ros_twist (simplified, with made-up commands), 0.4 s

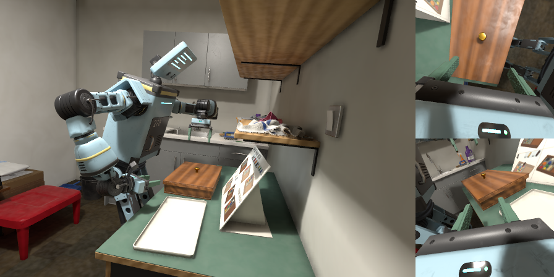R 219 -359 904, 39 91 -12, 92 -40 -6, 59. L 333 32 1045, 0 -24 -97, -100 0 0, 110. Base. Camera 607 -1270 1259, -17 97 -15, 98 18 9

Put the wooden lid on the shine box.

right_twist: {linear: {x: 0.000, y: 0.000, z: 0.000}, angular: {x: 0.00, y: 0.00, z: 0.00}}
right_gripper: {position: 0.059}
left_twist: {linear: {x: -0.009, y: 0.035, z: 0.043}, angular: {x: 0.00, y: 0.00, z: 0.00}}
left_gripper: {position: 0.110}
cmd_vel: {linear: {x: 0.000, y: 0.000}, angular: {z: 0.000}}
